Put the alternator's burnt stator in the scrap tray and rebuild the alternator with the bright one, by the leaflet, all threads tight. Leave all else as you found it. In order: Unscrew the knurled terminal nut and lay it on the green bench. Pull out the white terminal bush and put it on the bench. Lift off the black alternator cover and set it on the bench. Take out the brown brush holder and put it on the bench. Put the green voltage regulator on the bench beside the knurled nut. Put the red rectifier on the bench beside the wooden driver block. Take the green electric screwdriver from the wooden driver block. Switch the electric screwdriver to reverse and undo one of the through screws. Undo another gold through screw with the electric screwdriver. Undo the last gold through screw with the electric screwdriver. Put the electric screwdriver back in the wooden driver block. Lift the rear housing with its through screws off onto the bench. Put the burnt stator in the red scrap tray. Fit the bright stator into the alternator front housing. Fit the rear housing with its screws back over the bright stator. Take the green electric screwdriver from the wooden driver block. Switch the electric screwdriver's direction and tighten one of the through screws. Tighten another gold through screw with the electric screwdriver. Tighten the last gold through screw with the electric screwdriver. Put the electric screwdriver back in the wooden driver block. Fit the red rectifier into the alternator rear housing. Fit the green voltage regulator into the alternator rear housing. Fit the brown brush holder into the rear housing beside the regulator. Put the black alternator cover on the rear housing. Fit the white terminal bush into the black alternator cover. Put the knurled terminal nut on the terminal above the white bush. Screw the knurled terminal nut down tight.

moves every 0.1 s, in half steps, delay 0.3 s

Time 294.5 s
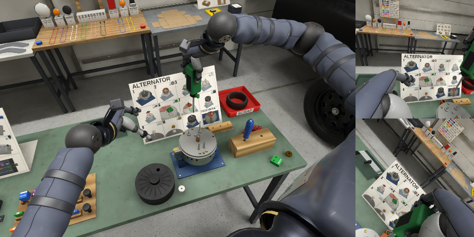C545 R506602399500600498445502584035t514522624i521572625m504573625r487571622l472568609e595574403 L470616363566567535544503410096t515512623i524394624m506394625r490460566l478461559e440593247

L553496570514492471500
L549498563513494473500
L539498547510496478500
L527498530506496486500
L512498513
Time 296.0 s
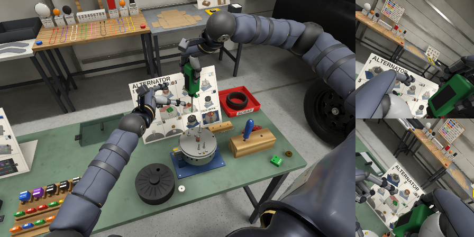C545 R506601399500600498445501583035t515521624i521572625m504572625r488571622l472568609e595574403 L491613390581531549552500414096t515512623i524394624m506394625r490460566l478461559e442605269

L548518538500496500500
L544518537e533538541
L530514531500498500500e526522534
L513506523e515508525
L500504521e506500519
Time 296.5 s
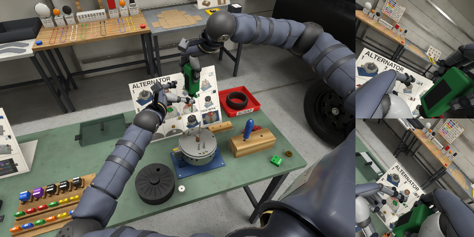C545 R506601399500600498445501583035t515521624i521572625m504572625r488571622l472568609e595574403 L501617398580531551554500416096t515512623i524394624m506394625r490460566l478461559e449615280

L492500521e501490516
L489500518
L487498518
L489498513t500495502
L493498506t501493503
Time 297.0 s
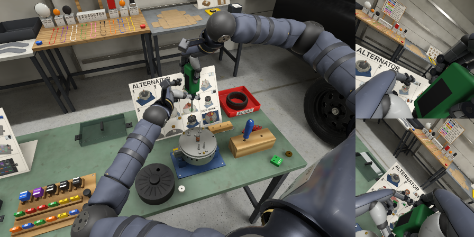C545 R506601399499600499445501583035t515522624i521572625m504572625r488570622l472568609e595574403 L503619405580531551554500416096t515516622i524394624m506394625r490460566l478461559e451614285

L501498496t501490504
Rt500539484 L510498483t501488504
L510496470t502488504
L503492460t501491503
L486488452t500498500
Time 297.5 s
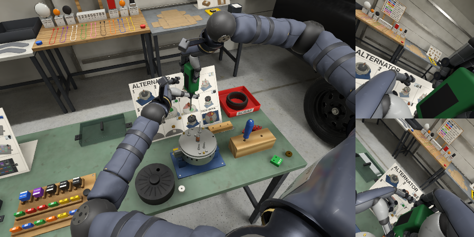C545 R506601400499600499445500584035t516522624i520572625m504572625r488570622l472568609e595573403 L502619406580531552554500416096t514517621i524394624m506394625r490460566l478461559e451615285

R500498500499500498500 L467482449t500504499
L460480455
L467484466t500504499e479466462
L482490480e485474477
Lt500501500
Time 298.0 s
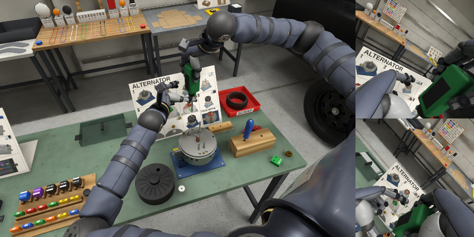C545 R506602399500600498445502583035t515521624i520572625m504572625r488570622l472568609e595573403 L498616395579531552555500416096t515509624i524394624m506394625r490460566l478461559e446612273

R502496499 L501500498
hold
hold
R510506493500498500500 L490502488499502502500
R526516488500496500500 L478504475496504507500
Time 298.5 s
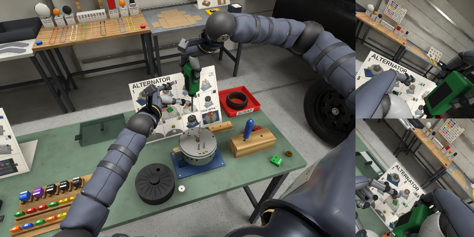C545 R506601399500600498445502583035t515521624i521572625m504572625r488570622l472568609e595573403 L495614391580531552554500416096t515512623i524394624m506394625r490460566l478461559e444609270

R543526483498492501500 L465508458495506512500
R554536478498490499500 L453512445492508517500
R544548481498492499500 L444514435491508519500
R525554486 L440514430489510520500
R510546493 L438516428489512520500
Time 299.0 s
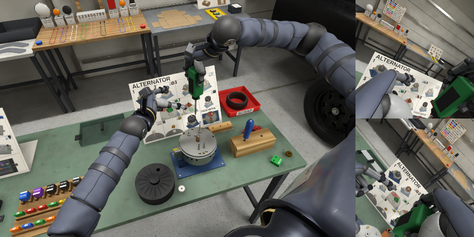C545 R513606397500600497441502581035t515521624i521572625m504572625r488570622l472568609e603578405 L488616385579538548552500414096t515512623i524394624m506394625r490460566l478461559e441600262

R501532498 L436516431489512520500
R500516500 L436516431490510522500
L439516432490510522500
L446514434489510520500
L450512442490510517500
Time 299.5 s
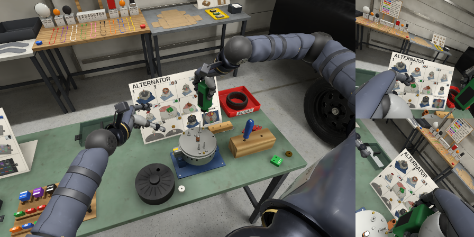C545 R518618394501600497439503579035t515521624i521572625m504572625r488570622l472568609e607584405 L471621366574557536544501410096t515512623i524394624m506394625r490460566l478461559e440596244

L463510457493508512500e504482472
L475508472496504507500e502488487
L488502487497502505500
hold
hold
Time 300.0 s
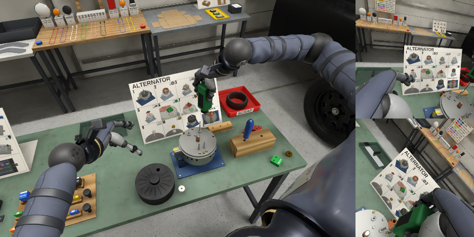C545 R518618394501600497439503579035t515521624i521572625m504572625r488570622l472568609e608584405 L458625350567570526536500407096t515512623i524394624m506394625r490460566l478461559e442592235

hold
R499504498 L500500500
R499510498502498501500t500540484i500477493r500493498
R501514498
R502514499
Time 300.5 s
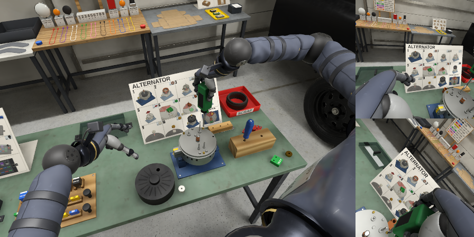C545 R518618394501600497439503579035t515521624i521572625m504572625r488570622l472568609e607584405 L457626349566571525536500407096t515512623i524394624m506394625r490460566l478461559e442592235

R502514499
R502520499e502504499
R500522500e504504501
Re500508500
hold
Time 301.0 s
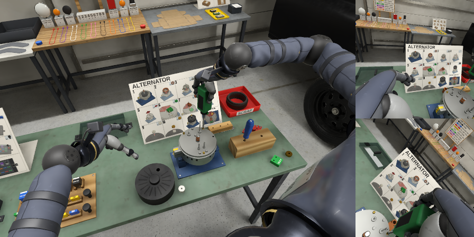C545 R518621394499600498438501579035t513522624i521572625m504572625r487571621l472568609e608585405 L457625349566571525536500407096t515512623i524394624m506394625r490460566l478461559e442592235

R503522503t506541484r501495499
hold
hold
hold
hold
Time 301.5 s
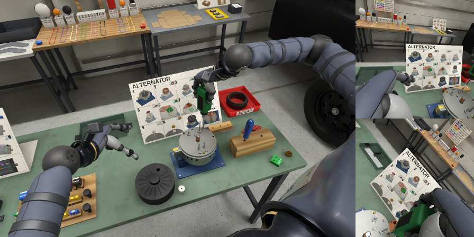C545 R518621394499600499438501579035t514521624i521572625m504572625r487571621l472568609e608585405 L457626349566571525536500407096t515512623i524394624m506394625r490460566l478461559e442592235

hold
hold
hold
R502520501498502499500
hold
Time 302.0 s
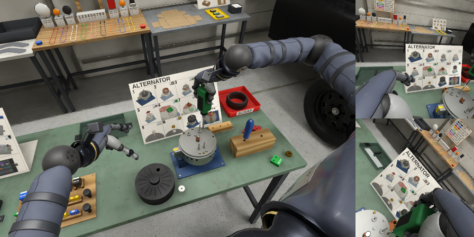C545 R518621394499600498438501579035t515521624i521572625m504572625r487571621l472568609e608585405 L457625349566571525536500407096t515512623i524394624m506394625r490460566l478461559e442592235

hold
hold
R503520503t503540484i499477493
hold
R502520501
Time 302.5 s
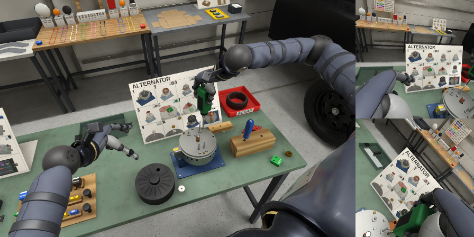C545 R518622394499600498439501579035t515521624i521572625m504572625r487571621l472568609e608586405 L457625349566571525536500407096t515512623i524394624m506394625r490460566l478461559e442592235

hold
hold
hold
hold
R502520501
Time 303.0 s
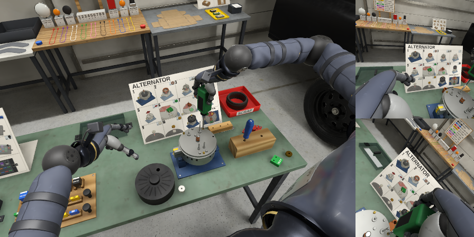C545 R518622394499600498439501579035t514521624i521572625m504572625r487571621l472568609e608586405 L457625349566571525536500407096t515512623i524394624m506394625r490460566l478461559e442592235

hold
hold
Rt502540484
hold
hold
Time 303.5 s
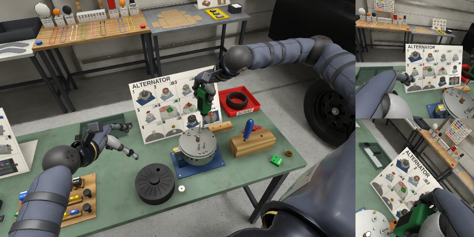C545 R518622394499600498439501579035t514521624i521572625m504572625r487571621l472568609e608586405 L457625349566571525536500407096t515512623i524394624m506394625r490460566l478461559e442592235

Rt514541485i498482495r500492498
Rt521541486i498486496m499485496
Rt526541486
Rt528541486
Rt530542485
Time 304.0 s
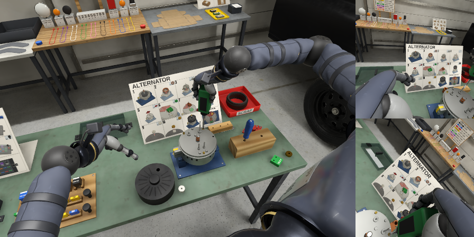C545 R517623393499600498437500578033t496522621i522565624m506574625r487574622l472568609e608586405 L457626349566571525536500407096t515512623i524394624m506394625r490460566l478461559e442592235

hold
Rt532543483i498486495m497484495
hold
hold
hold
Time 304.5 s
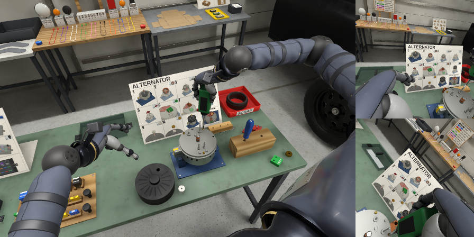C545 R517622394498600498437500577033t498522621i522566624m507574625r487573621l472568609e609586405 L457625349566571525536500407096t515512623i524394624m506394625r490460566l478461559e442592235

R503508503
R503502503
R503500503
R503500503499504498500
R503500503499494498500t527543483i498483495m497483495r500494499
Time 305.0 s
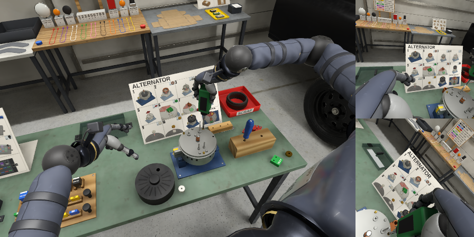C545 R518622394499600498436501577034t501521622i522567624m506574625r487572621l472568609e609586405 L457626349566571525536500407096t515512623i524394624m506394625r490460566l478461559e442593235

R502500501500482500500
R502502501500476500500
R501502502500474500500e521496500
R501502502500474500500t522543482i498480493m499485496r501495499
R500502500502472499500
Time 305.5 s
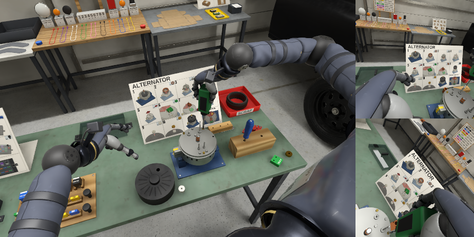C545 R518622394500600497429502571035t506521623i522568625m505574625r486570621l472568609e611586405 L457626349566571525536500407096t515512623i524394624m506394625r490460566l478461559e442592235

R498502501501472498500
R498502501499474498500t515542482i498476492r502497499
R498502501500486500500
Rt510540483i498474492r501500500
hold
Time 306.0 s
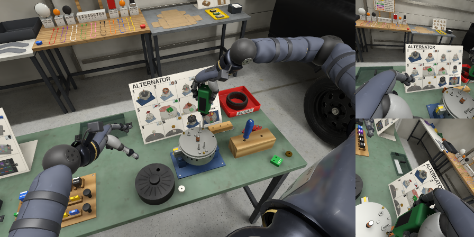C545 R518622394501600498411502545035t519522624i522572625m503573625r486565621l472568609e617586405 L457626349566571525536500407096t515512623i524394624m506394625r490460566l478461559e442592235

Rt507540484
R500502500500500500500
R500502500500492500500t505540484r501502500
R501502502500486500500
R502502501500482500500t503539484r501502501
R501502502500480500500
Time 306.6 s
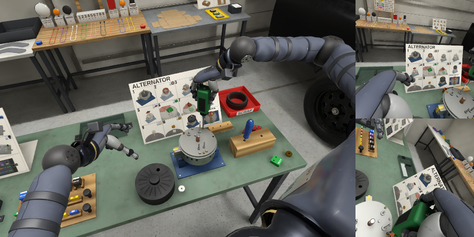C545 R518622394501600497408502538035t522523624i521573626m503572625r486564621l472568609e618587405 L457626349566571525536500407096t515512623i524394624m506394625r490460566l478461559e442592235

R501502502502488499500t499537485i500471491m501487496r501503501
Rt497537485r501506501
Rt496537485
hold
R500498500t496537484i498472491r501500500
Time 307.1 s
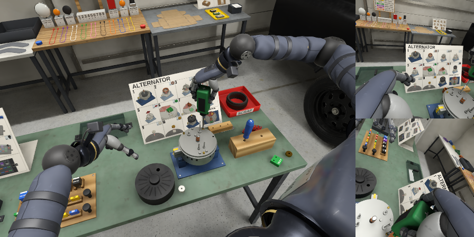C545 R518622395501600498403502525034t524524624i521574626m503572625r487563621l472568609e619587405 L457626349566571525536500407096t515512623i524394624m506394625r490460566l478461559e442592235

R500484500r502496499
R500462500t496538484
R499432498500500500500
R500414494500502500500e488454501 Le500498500
R500424479500514500500t496538485
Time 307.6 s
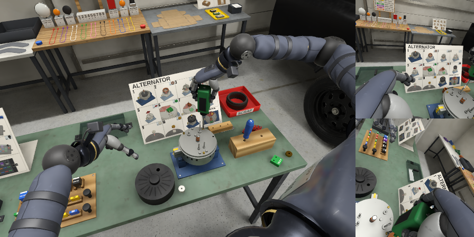C545 R518620395502600498403502525035t520523624i520574626m503572626r487567622l472568609e619586405 L457626350566571525536500407096t515512623i524394624m506394625r490460566l478461559e442592235

R498448465500526500500
R495474456500534500500
R497490453500536500500t497539484i500475492r502493498
R497498453500536500500
R497500453500538500500
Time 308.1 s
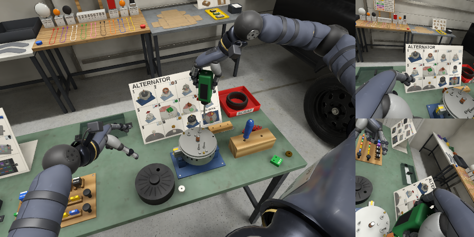C545 R518603389501600498407502538035t516522624i520572625m503573626r487568622l472568609e613576405 L457626349566571525536500407096t515512623i524394624m506394625r490460566l478461559e442592235

R497500453500538500500
R496500451500536500500
R496502451500536500500i500477493e440476488
R499502452500536500500e443458481
R499506452499538498500e444450479
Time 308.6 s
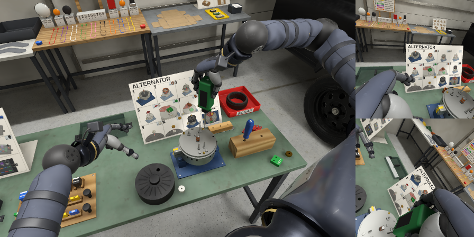C545 R517604377500600497426502568036t512521624i520571625m503573626r487570622l472568609e601571404 L457626349566571525536500407096t515512623i524394624m506394625r490460566l478461559e442592235

R497514455501536498500e445450476
R497538468500524500500e460462478
R499558484500514500500e480478487
R503556495e488496495
R502540499e492512500
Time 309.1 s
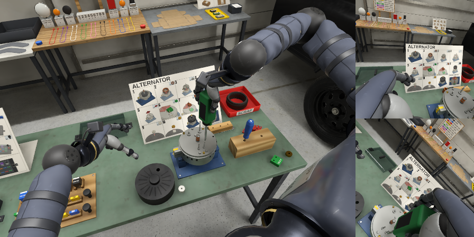C545 R516607364499600498452502588036t512521624i521571625m503573626r487570622l472568609e587560399 L457626349566571525536500407096t515512623i524394624m506394625r490460566l478461559e442592235

R502520501e499510502
Re500502500
R499498498
R499498498
hold
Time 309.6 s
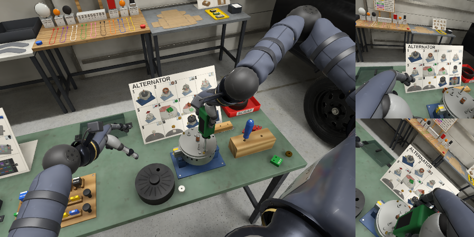C545 R516618363499600498456502590036t511521624i521571625m503573626r487570622l472568609e585561398 L457626350566571525536500407096t515512623i524394624m506394625r490460566l478461559e442592235

R500502500t503540484i499478493
R498508501
R498512501501500498500
R498512501
R498512499
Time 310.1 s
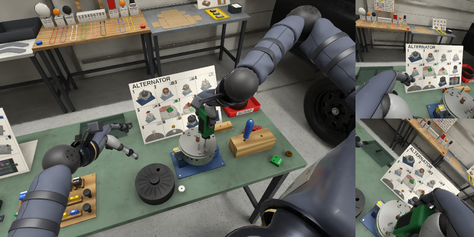C545 R516619363499600498456502590036t512521624i521571625m503573626r487570622l472568609e584562398 L457626349566571525536500407096t515512623i524394624m506394625r490460566l478461559e442592235

R501516498
R502522499
R502528501
Rt508541484m501488496r501493498
R502528501
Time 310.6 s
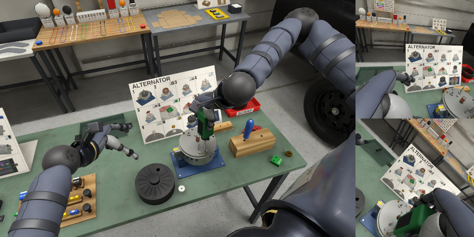C545 R515621363500600499456501590036t511521624i521570625m503572625r487570622l472568609e583562398 L457625349566571525536500407096t515512623i524394624m506394625r490460566l478461559e442592235

hold
hold
hold
R503526503498500499500
hold
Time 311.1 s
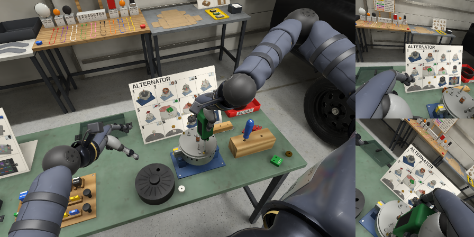C545 R515621363499600499456500590035t516521624i521571625m503571624r487567621l472568609e583563398 L457626349566571525536500407096t515512623i524394624m506394625r490460566l478461559e442592235

hold
R504526501
hold
hold
R502526501
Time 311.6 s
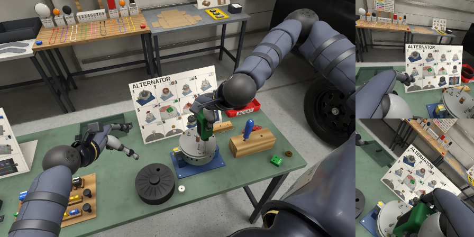C545 R515621363499600499456500590035t517521624i521571625m503571624r487567621l472568609e583563398 L457625349566571525536500407096t515512623i524394624m506394625r490460566l478461559e442592235

R502526501
hold
hold
hold
hold
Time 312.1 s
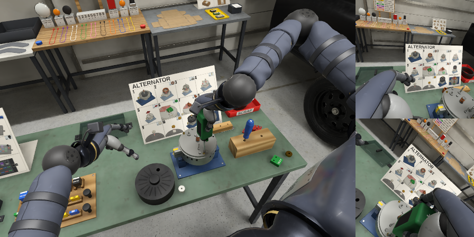C545 R515621363499600499456500590035t517521624i521571625m503571624r487567621l472568609e583563398 L457625349566571525536500407096t515512623i524394624m506394625r490460566l478461559e442592235

hold
hold
R504526501
hold
hold
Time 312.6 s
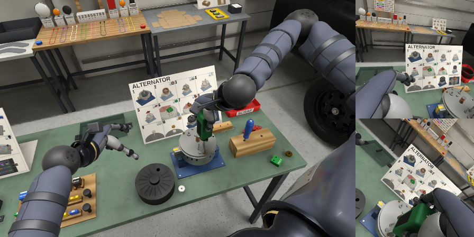C545 R515622363499600499456500590035t517521624i521571625m503571624r487567621l472568609e583563398 L457625349566571525536500407096t515512623i524394624m506394625r490460566l478461559e442592235

R503526503
hold
hold
hold
hold
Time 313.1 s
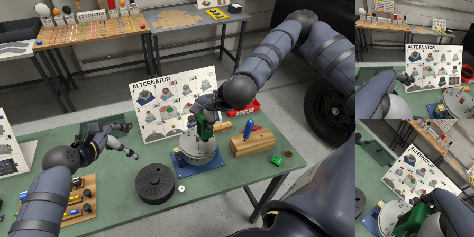C545 R515622363499600498456501590035t518521624i521572625m503571625r487567621l472568609e583564398 L457625349566571525536500407096t515512623i524394624m506394625r490460566l478461559e442592235

hold
hold
hold
hold
hold
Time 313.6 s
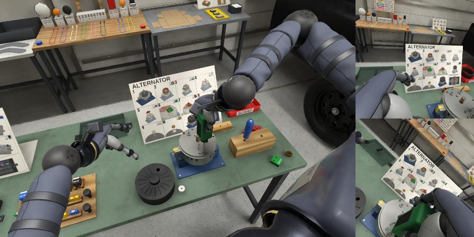C545 R515623363499600498456501590035t518521624i521572625m503572625r487567621l472568609e583564398 L457625349566571525536500407096t515512623i524394624m506394625r490460566l478461559e442592235

hold
hold
hold
hold
hold
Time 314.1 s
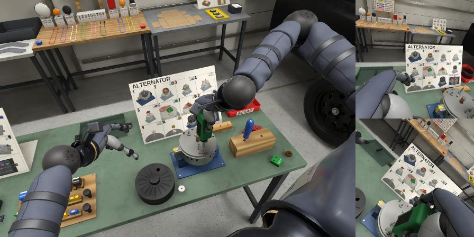C545 R515623363499600499456501590035t518521624i521572625m503572625r487567621l472568609e583564398 L457625349566571525536500407096t515512623i524394624m506394625r490460566l478461559e442592235

hold
hold
hold
hold
hold
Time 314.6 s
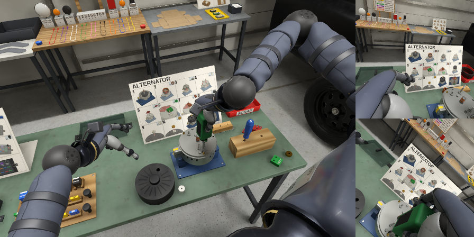C545 R515623363498600499456500590035t518521624i521572625m503572625r487567621l472568609e583564398 L457625349566571525536500407096t515512623i524394624m506394625r490460566l478461559e442592235

hold
hold
hold
hold
hold
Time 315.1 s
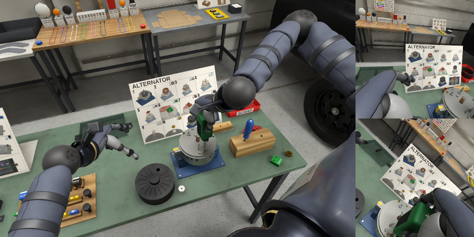C545 R515623363499600500456500590035t518521624i521572625m503571624r487567621l472568609e583564398 L457625349566571525536500407096t515512623i524394624m506394625r490460566l478461559e442592235

hold
R502518501
hold
hold
hold
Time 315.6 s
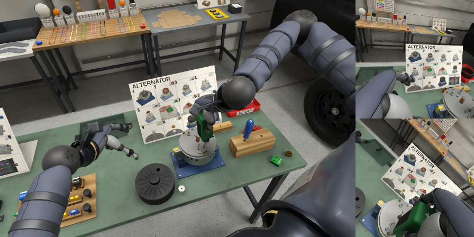C545 R515623363499600499456501590035t518521624i521572625m503571624r487567621l472568609e583564398 L457625349566571525536500407096t515512623i524394624m506394625r490460566l478461559e442592235

hold
R503504503
R503492503
R501480504
R500472500
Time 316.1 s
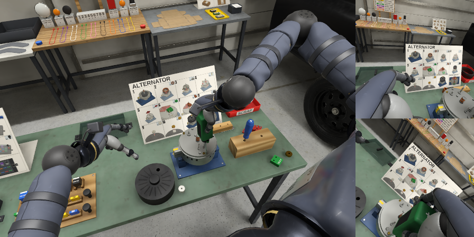C545 R515623363500600498456502590035t518522624i521572625m503572625r487567621l472568609e583564398 L457625349566571525536500407096t515512623i524394624m506394625r490460566l478461559e442592235

R501478498
R501490498
hold
hold
hold
